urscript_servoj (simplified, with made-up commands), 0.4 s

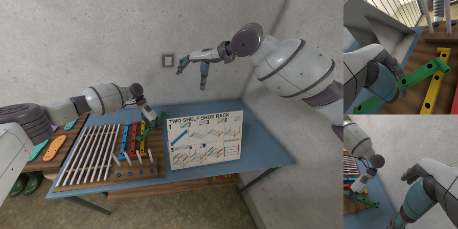R joints 83 57 -47 115 80 -61 6, 692 -165 422, 20 20 -96, 67 69 28, 119, tips 21 -14 152, 30 130 154, 6 130 155. L joints 94 29 -93 73 -62 76 87, 708 66 85, 2 2 -100, 63 77 3, 17, tips 22 -39 153, 30 -76 155, 5 -76 154. Torso joints 514. Base. Head -7 43. Camera 174 -10 690, 72 -9 -69, -12 -99 0
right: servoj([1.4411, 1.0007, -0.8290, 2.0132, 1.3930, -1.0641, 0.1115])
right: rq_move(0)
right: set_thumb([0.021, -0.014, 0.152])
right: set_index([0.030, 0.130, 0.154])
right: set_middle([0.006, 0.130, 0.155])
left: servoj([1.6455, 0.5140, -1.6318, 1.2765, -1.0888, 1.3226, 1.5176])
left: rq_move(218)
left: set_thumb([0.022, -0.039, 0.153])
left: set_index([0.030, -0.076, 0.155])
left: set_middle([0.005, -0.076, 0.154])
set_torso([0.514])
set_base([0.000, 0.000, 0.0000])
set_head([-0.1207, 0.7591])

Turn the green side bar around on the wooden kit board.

right: servoj([1.4405, 1.0011, -0.8287, 2.0129, 1.3940, -1.0631, 0.1106])
left: servoj([1.6586, 0.4307, -1.6464, 1.1736, -1.1052, 1.5100, 1.2441])
left: rq_move(250)
left: set_thumb([0.023, -0.051, 0.149])
left: set_index([0.029, -0.067, 0.152])
left: set_middle([0.006, -0.072, 0.153])
set_base([0.000, 0.000, -0.0002])
